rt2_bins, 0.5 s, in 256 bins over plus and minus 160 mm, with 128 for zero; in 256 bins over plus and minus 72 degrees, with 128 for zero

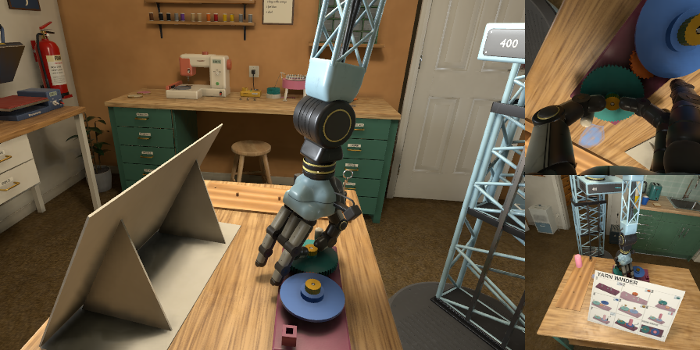R 656 -67 44, 0 0 -100, 100 6 0, 19, tips 0 -22 157, 30 103 173, 0 20 159, -30 101 174. Camera 1010 380 463, -43 -81 -40, -89 46 2

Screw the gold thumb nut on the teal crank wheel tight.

0 128 128 128 128 128 104 249 128 128 128 128 124 130 128 128 128 128 126 129
